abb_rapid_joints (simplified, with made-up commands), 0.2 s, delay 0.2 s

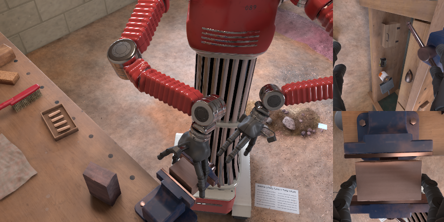R joints 75 18 -79 79 -127 96 7, 621 -118 1035, 28 -24 -93, -64 -76 0, 126, tips 18 -89 139, 18 89 139, -18 54 151, -18 -54 151. L joints 65 41 -97 118 -145 52 54, 452 44 932, 41 -41 -81, 65 -49 58, 126, tips 18 74 147, 18 -74 147, -18 -74 147, -18 74 147. Torso joints 561. Camera 1166 -80 1925, -66 -10 -74, -13 99 -2
T_ROB_R: MoveAbsJ [75.5,18.4,-78.7,79.1,-127.0,96.2,7.1], v10, fine, tool0;
T_ROB_R: g_MoveTo 126.1;
T_ROB_R: Set_thumb [18.4,-88.8,138.7];
T_ROB_R: Set_index [18.4,89.4,138.9];
T_ROB_R: Set_middle [-18.4,54.2,151.5];
T_ROB_R: Set_ring [-18.4,-54.3,151.4];
T_ROB_L: MoveAbsJ [65.4,41.0,-97.4,118.3,-144.6,51.7,54.1], v10, fine, tool0;
T_ROB_L: g_MoveTo 126.1;
T_ROB_L: Set_thumb [18.4,74.0,146.6];
T_ROB_L: Set_index [18.4,-74.1,146.5];
T_ROB_L: Set_middle [-18.4,-74.1,146.5];
T_ROB_L: Set_ring [-18.4,74.1,146.5];
Set_torso [561.5];

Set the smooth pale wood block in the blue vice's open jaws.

T_ROB_R: MoveAbsJ [73.1,18.2,-80.2,77.8,-128.8,93.2,7.5], v80, fine, tool0;
T_ROB_R: Set_thumb [18.4,-88.9,138.7];
T_ROB_R: Set_index [18.4,89.7,138.7];
T_ROB_R: Set_middle [-18.4,33.9,152.5];
T_ROB_R: Set_ring [-18.4,-34.0,152.5];
T_ROB_L: MoveAbsJ [65.3,41.1,-97.4,118.4,-144.7,51.7,54.1], v10, fine, tool0;
